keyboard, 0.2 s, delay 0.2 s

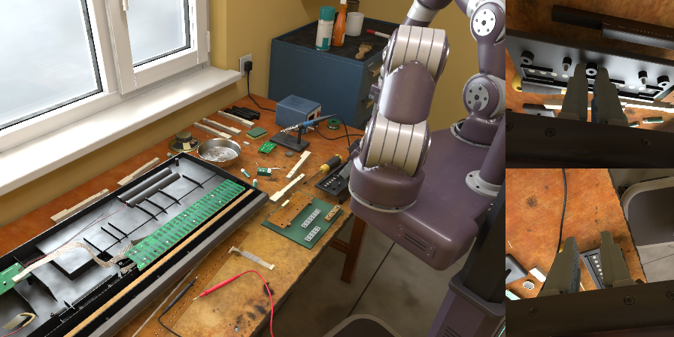R 437 623 1184, 0 100 0, 63 0 -77, 26. L 323 739 1059, -33 91 27, -65 -1 -76, 11. Base. Camera 1553, 2 57 82, 100 -4 0

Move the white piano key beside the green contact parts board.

L> f4 s1 x11
